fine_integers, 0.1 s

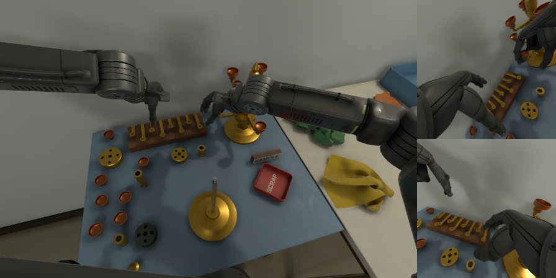R 540 51 193, -13 48 -87, 96 27 0, 42, tips 13 12 105, 20 67 105, 5 67 105, -8 34 55, -18 33 50. L 502 181 243, 0 0 -100, -100 0 0, 81, tips 13 11 103, 20 -89 104, 5 -90 105, -8 -33 56, -18 -33 50. Base. Head 5 53. Camera 129 8 627, 60 5 -80, 9 -100 0
54040,5079,19297,-16238,-21480,-4361,4179,1286,1238,10464,1980,6692,10535,515,6661,10540,-837,3363,5515,-1755,3262,4985,50243,18124,24257,22191,-22206,-17,8060,1268,1061,10321,1988,-8893,10430,526,-8954,10524,-849,-3344,5566,-1769,-3322,5020,0,0,0,880,9240

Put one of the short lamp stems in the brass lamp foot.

52732,4660,12021,-16430,-19444,-6000,4404,1284,1113,10462,1979,6811,10534,516,6725,10540,-846,3429,5515,-1806,3263,5033,50235,18055,24285,22212,-22206,-33,8060,1263,1034,10330,1994,-8897,10428,482,-8955,10524,-856,-3378,5562,-1775,-3303,5059,-13,6,1,852,9237
